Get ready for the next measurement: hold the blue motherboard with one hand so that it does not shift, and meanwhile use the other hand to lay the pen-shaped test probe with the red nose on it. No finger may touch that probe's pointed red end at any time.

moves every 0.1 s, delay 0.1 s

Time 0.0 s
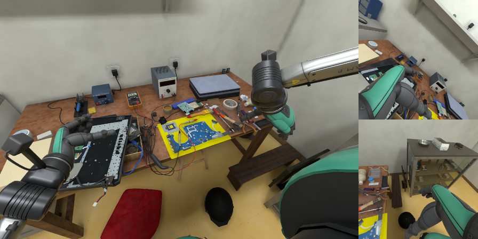C544 R568579329498590543597512479096t515488623i521606624m504606625r487607622l472604602e604493273 L441580323554523581583495445096t515512623i521394624m504394625r487393622l472396602e414600194

hold
R500503500e502505501 L500503500e512509499
R500510500e504516502 L500511500e532525499
R500519500e505526503 L499520501e544536499
R500525501499500500500e506532504 L499524501e546537500
R500527503e505534507 L499524501e543533501
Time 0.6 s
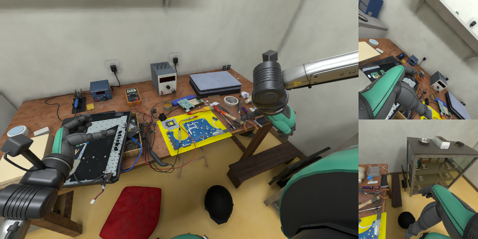C546 R569580326499591542597511479096t515488623i521606624m504606625r487607622l472604602e607494272 L442581320555523580583495445096t515512623i521394624m504394625r487393622l472396602e431604191

R499528503498500499500e501529510 L499522500e538529502
R499523501e497522507 L500516499e533526505
R499513501e498514501 L500507499e530521508
L500500499e521510507
L500497499e509501502
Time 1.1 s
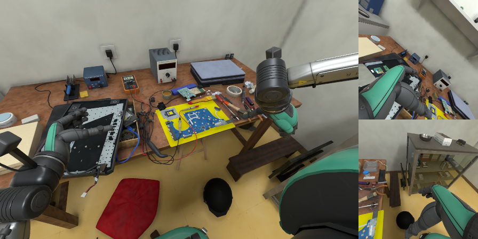C547 R571579324500591541597510479096t515488623i521606624m504606625r487607622l472604602e608496270 L443577316555523580583495444096t515512623i521394624m504394625r487393622l472396602e449607190

Le502498499
R500501499499500500500
R499501500
Lt507496501i500497499m500499500
Lt537474501i501491496m500491499r500496499
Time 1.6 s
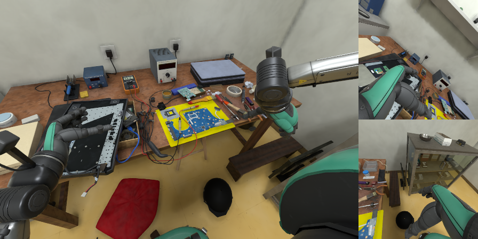C547 R570579324500592540597510479096t515488623i521606624m504606625r487607622l472604602e608496271 L443578317555523580583495444096t517511623i521394624m504394625r487393622l472396602e450607190

Lt558443487i503475486m500478495r499487495l497496497
Lt550418467i505470479m500461483r497472485l494491493
Lt510413453i505473478m500465479r496470480l490484486
Lt485439464i503484485r496479484l491484485
Lm501491491r498490490l494489489
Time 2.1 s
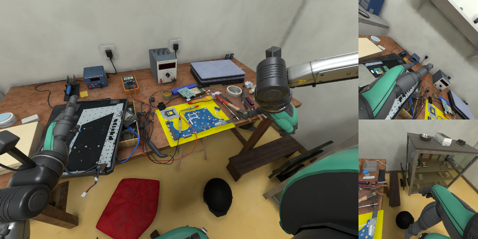C547 R570579324500592540597510478096t515488623i521606624m504606625r487607622l472604602e608496271 L443578317555523580583495444034t566404578i527360601m504349604r483359601l462381590e450607190

Lr499495495l497495494
Lt492496499l498497496
Rm500498500 Li500499498l499497497
Ri498500500m500481499r500489501l500498501
Ri496500500m500456485r500458494l502476507 Lt499499499
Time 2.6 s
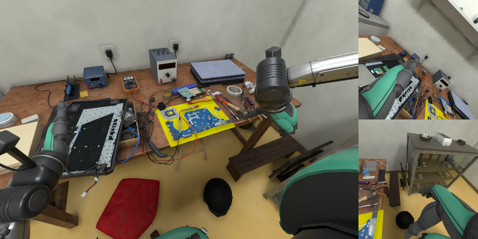C547 R570580324500592540597510478096t515488623i521606624m504601625r487604622l472604603e608496271 L443578317555523580583495444030t556397576i527358599m505346602r483355597l460377585e450607190

Ri495500500m502445462r502437467l506446496 Li500500499
Rm502459456r503450448l507439468 Li500500499l500501501
Ri498500500m502483469r502477457l505462455 Ll500501501
Rl501489465 Li500499499
Rm500499494l500500486 Li500496495
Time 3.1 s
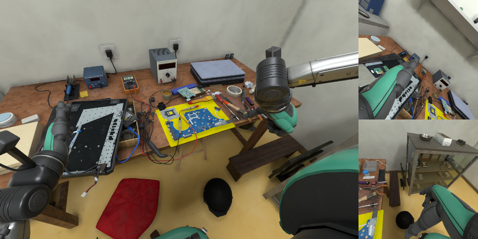C547 R570580324500592540597510478072t515488623i515605624m506544578r490539571l478538564e608496271 L443578317555523580583495444028t556396575i526361602m505346602r483355597l460377585e450607190

Ri500499500m500500496r500501495l500501494
R501501507499499502500t500506501i500494501 L501499504500501502500e492501504
R502503517496497505500t500511501i500489501 L503497510500502504500e479502510
R504505528493495508500t500512501i500486501 L507495516500504506500e470501518
R506506535492492511500t500513500i500486500 L512494521499505509500e467499524
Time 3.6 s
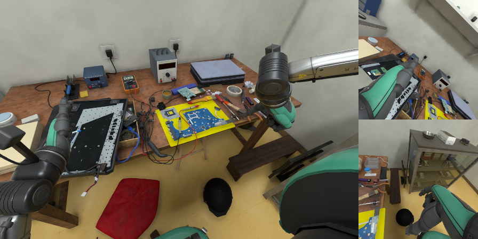C547 R571581332489594533597517483053t515500624i516591625m506544575r490540566l478539560e610498271 L446576322557527578581501441028t556396575i526360601m505346602r483355597l460377585e442607194

R508507537493490513500t500513500i500487500 L515496523499506510500e474497528
R509507535494488512500t500513500i500487500 L518497522499506510500e485498527
R509506532495486511500t500513500i500487500 L522499520499506510500e492498526
R509506529497485510500t500511500i500488500 L524500519499506510500e492497525
R508506526499484509500t500509500i500489500 L526502518499506510500e490495523
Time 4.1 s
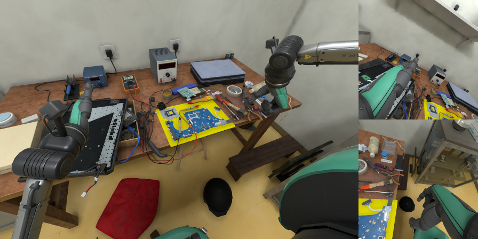C547 R575585350463591517593537505024t515519624i516571625m506544575r490540566l478539560e614507272 L457577333559540570572514432028t556396575i526360601m505346602r483355597l460377585e433606209

R507505523500483508500t500509500i500496500 L527505516499506510500e488494522
R504504520502483506500t500505500i499498500 L527506514500506509500
R502505518503483504500t501507499i501490498m500500499r500500499l501500499 L527507513500507509500
R500503516503482503500t500501500i500498500r500500499 L529507512499507510500e495494520
R497503514503482502500t500504499i500497499 L529509511499506510500e490491521
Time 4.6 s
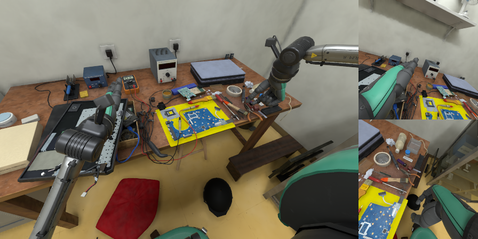C547 R576587359451587506583545532011t516527624i516562625m506544574r490540566l479539559e616514273 L471580340558551563561525424028t556396575i526360601m505346602r483355597l460377585e430603221

R495503513504482501500t501515496i502488496m500500498r500500498l500500498 L528510510499506510500e494492520
R493502512505482500500t499501500i499502500m500500501r500500501l500500501 L529511509499506509500e493491521
R491501511505482499500t500504500i500497500m500499500r500501500l500501500 L529511508499506509500e494491521
R489501510505482498500t499493502i498509502m500500501r500500501l500500501 L528512508500506510500e501493518
R487501509505483498500i499505501 L528513507500506510500i501497496
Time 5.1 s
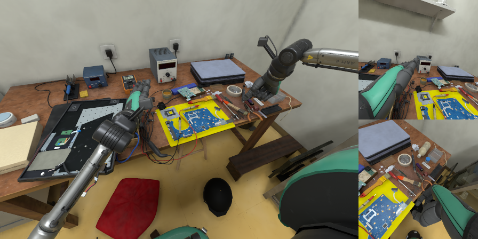C547 R571588365452587495565540565006t515531624i516562624m506543574r490540566l479539559e617521275 L488588345554563556545535417028t556396575i526360601m505346602r483355597l460377585e427598232

R486500509506483497500 L528514506499506510500
R485500508506483496500 L528514505499507510500
R483499508506483496500 L527514504499507509500
R482500508506483495500 L527515504499506509500i500497496
R482500508506483494500e492548510 L527516504499506510500
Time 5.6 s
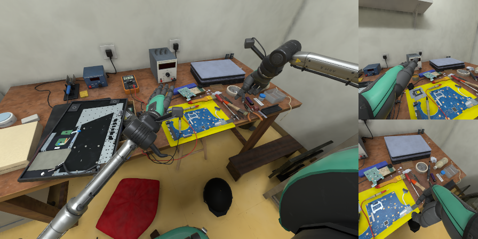C547 R563588370462592491543527586011t515528624i515565625m506544574r490540566l478539559e616538279 L503597348548574548527539412028t556396575i526360601m505346602r483355597l460377585e433596239

R481499508506484494500e490537510 L526517503500506510500
R480499508506484493500e489527510 L526518502500506510500
R480499508506484492500e488521511 L525518502499506510500
R480499508506485492500e487516512 L525518501499506509500
R479500509506485492500 L524519500499506509500e508490514
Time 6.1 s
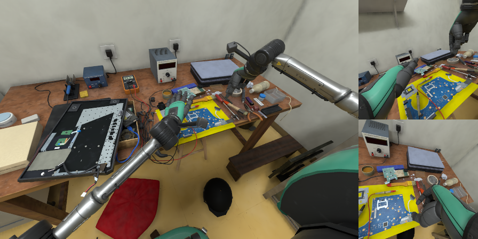C547 R553588374478597492518512598011t515528624i515565625m506544574r490540566l478539559e610553285 L516608349538582542509542410028t556396575i526360601m505346602r483355597l460377585e440593246

R479500509506485491500 L524520499500506510500e503485520
R479500509506486491500 L523521499500506510500e502482522
R478501510507487490500 L522522499499506510500e504480522
R478501511507487489500 L521522498499506509500e507479521
R478502511507487489500 L520524497499506509500e511482517
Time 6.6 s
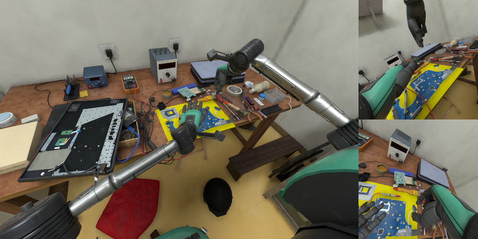C547 R543588380497600500495500600011t515528624i515565625m506544574r490540566l478539559e601560292 L527619348527588538493541409028t556396575i526360601m505346602r483355597l460377585e443583257

R477503511507488489500 L519524496499507510500
R476504512507488488500 L518525495499507510500
R475505513507489486500 L515525495499506509500
R474508513507490486500 L513524495499505509500
R473514513506491485500e477499515 L509521494500504507500
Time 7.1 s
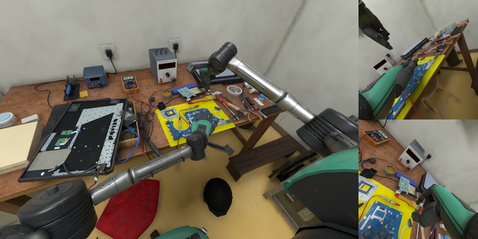C547 R529592388522596515471492595011t515528624i515565625m506544574r490540566l478539559e589564300 L536634346514593533474536410028t556396575i526360601m505346602r483355597l460377585e453580260

R472519512505493484500e476494517 L507516495500503505500
R473524509504495484500e474494517 L503510497500502503500
R474531504502497485500e471496515 L501504498
R480530501500499487500e474496512
R487526498499501490500e479496509 L500499500
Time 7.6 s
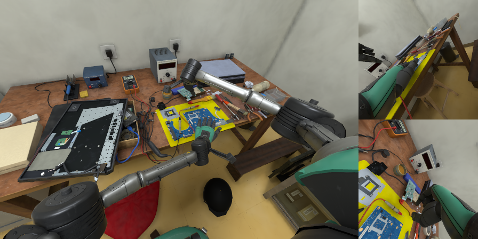C547 R517606392547586520464498593011t515528624i515565625m506544574r490540566l478539559e574561308 L537638344511594533471535411028t556396575i526360601m505346602r483355597l460377585e456580259

R494517497499501494500e488498505
R498506499
hold
hold
L500500500
L500503500
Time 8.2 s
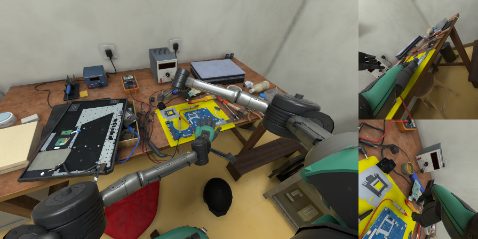C547 R516609391550584520464500593011t515528624i515565625m506544574r490540566l478539559e571561310 L537638345511594533471535411028t556396575i526360601m505346602r483355597l460377585e456580259

L500506499
L500507499
L500507499
L500507499
L500508500
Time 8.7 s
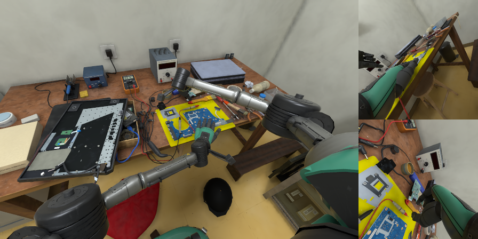C547 R516609391550584520464500593011t515528624i515565625m506544574r490540566l478539559e571561310 L537641344511594533471535411028t556396575i526360601m505346602r483355597l460377585e458582258

L500507500
L500506499
L500507499
L500507499
L500499500i501498497
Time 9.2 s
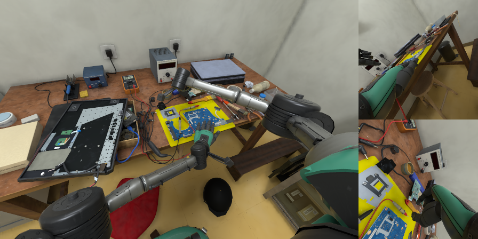C547 R516609391550584520464500593011t515528624i515565625m506544574r490540566l478539559e571561310 L537645344512593534471536411030t556396575i526357598m505346601r483355597l460377585e459583257

Lm500501501
hold
hold
hold
R502505500 Li500498496
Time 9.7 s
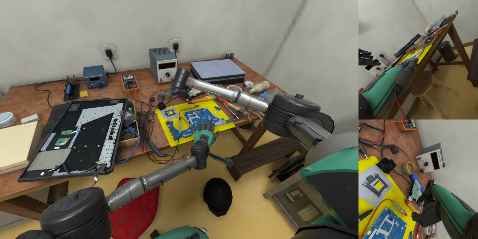C547 R516609391550584520464500593011t515528624i515565625m506544574r490540566l478539559e571561310 L537644344512594533471535411029t556396575i527358599m505347602r482355597l460377585e459582257

R505511501e503499500 L500501500i500498496
R507517501500499500500e504496500 Li500498495
R507520501e504496500 L500501500
R506522500500499501500e502497500 L500501499i501498495
R504523500499499501500e500498501 L500502499i500500501
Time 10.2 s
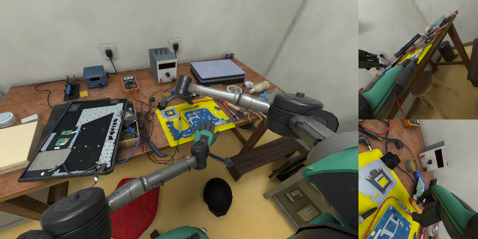C547 R519620392549585520463500593011t515528624i515565625m506544574r490540566l478539559e572560310 L537645344511594533471535411031t556396575i527355593m505346601r482355597l460377585e459583257

R503517500e499497501 Li500502504
R501512499500499500500e499499501 L500501500i499502504
R501505500 L500501500i500501501m500502502r500501501
R500502500 L500502500
Lm500502503
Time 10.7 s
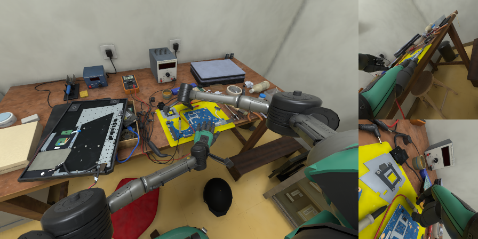C547 R519624392549585521462500592011t515528624i515565625m506544574r490540566l478539559e572559310 L537645344512593534471536411030t556396575i527356596m505346600r482354597l460377585e460583257

Li500501501
Li500501502m499503504
R500501500 L499502500m499502502
R500503500 Lr500502502
R500504500 Lm500502503
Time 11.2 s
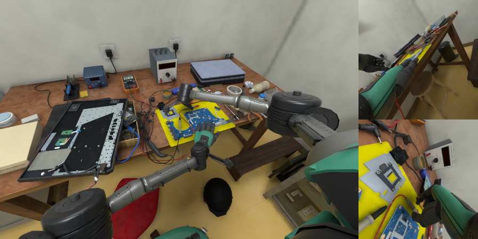C547 R519625392549585521462500592011t515528624i515565625m506544574r490540566l478539559e572559310 L537645344512593534470536412031t556396575i527356596m504345600r482355597l460377585e460583257

R500505500 Li500501501m500504504
R500506500 L499502500m500503504
R500506500 Lm500504504
R501500500 Lm500503503
Li500502502m500504504r500502502
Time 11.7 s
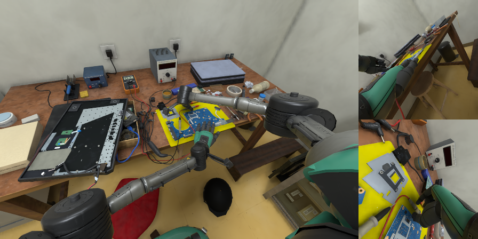C547 R519626392549585520462500592011t514528624i515565625m506544574r490540566l478539559e571560310 L537645344512593534470536412031t556396575i527356596m504345600r482355597l460377585e460583257

Rt502499501
Lr500502503
Lm500504505r500502503
Li499501502
Rt501503500i500499501 Lm500505505
Rt501506500i500497501 Lm500504504
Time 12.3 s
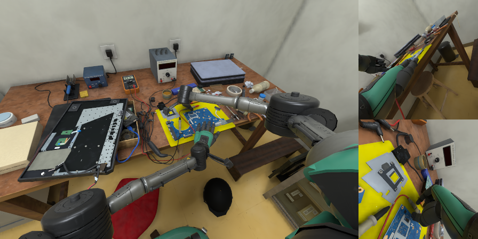C547 R519626392549585521462500592011t515528625i515565625m506544574r490540566l478539559e571560310 L537645344512593534470536412030t556396575i527356597m504346601r482355598l460377585e460583257

R500502500i500496500 Li500502501m500505504
Rt501507500i501493500 Li500505504
R500502501t500506500i501493500 Li500503502m500505505r500502502
Rt500505500i501494500 Li500501500m500503504
Rt500502499i500497499
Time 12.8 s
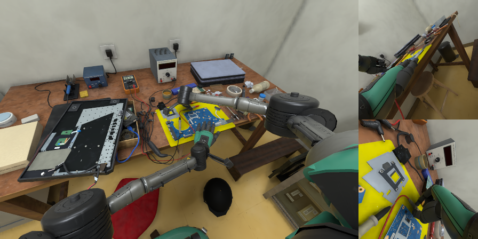C547 R519627392549585521462500592001t515536625i516559627m506544574r490540566l478539559e571560310 L537645344512593535471537412029t556396575i527358597m504347601r482356598l460377585e460583257

Rt501507497i501493497m500500499r500500499l500500499 Lm500504505r500501501
Rt501509496i501491496m500500497r500500497l501500497 Li500499500
Rt501506498i501494498 Li500499499
Rm500500497r500500497l501501497 Li500500501
Rm500500497r500500497
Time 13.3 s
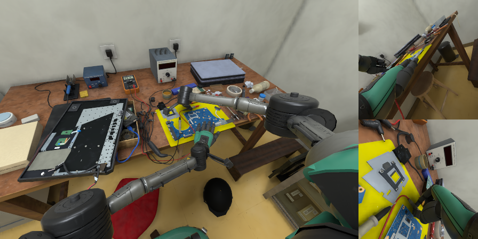C547 R519627392549585521462500592000t515536624i516558625m506544571r490540563l479539557e571560310 L537645344512593534470536412030t556396575i527356596m504346601r482355597l460377585e460583257

R500499500m500500497l500501498 Lm500505506
R500495500
R500490500m500500498r500501499
R500486501
R500485500 Lm500504505
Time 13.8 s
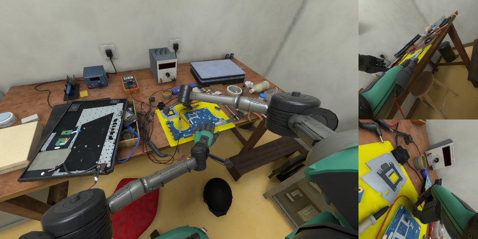C547 R519624392549585521462500592000t516536624i516558626m506544568r490540560l479540554e572559310 L537645344512593535470537412030t556396575i527356597m504346602r482355597l460377585e460583257

R500490500
Lm500506506
Lm500509508
Lm500508507
R500500499 Lm500505504
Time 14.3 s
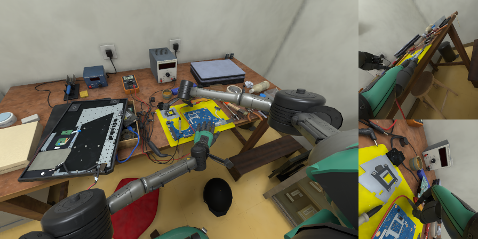C547 R519620392549585521462500592000t516536624i516558626m506544567r490541560l479540554e573558310 L537645344512593535471537412030t556396575i527356597m504347602r482355598l460377585e460583257

R503498494499499501500t500505499i500496499 Lm500505505
R507497488499498501500 Lm500504505
R510497482500497500500m500500501 Lm500504505
R511499477500497500500 L499502500m500506506
R512502476500496500500 Lm500505506
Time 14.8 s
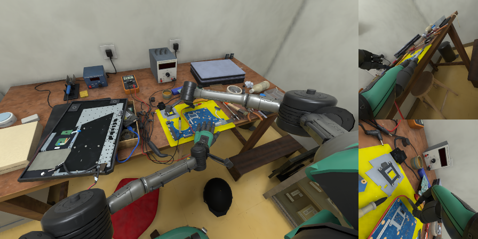C547 R523619384548585523458500591000t515536625i516559626m506544568r490541560l479540554e582556308 L537645344512593534470536412030t556396575i527356597m504347602r482355597l460377585e460583257

R511506477499496500500
R508508483
R504509491
R502506497 Lm500505505
hold
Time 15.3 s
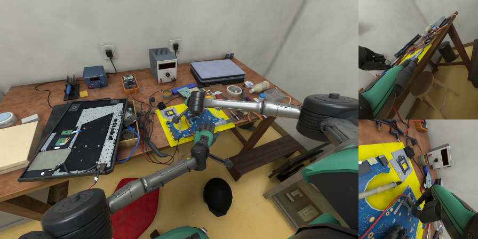C547 R527623377547585524455500589000t515536625i516559626m506544568r490541560l479540554e588556304 L537645344512593534471536412030t556396575i527356597m504346602r482355597l460377585e460583257

hold
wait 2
R500501500
R500503500
R500505500
R500505500
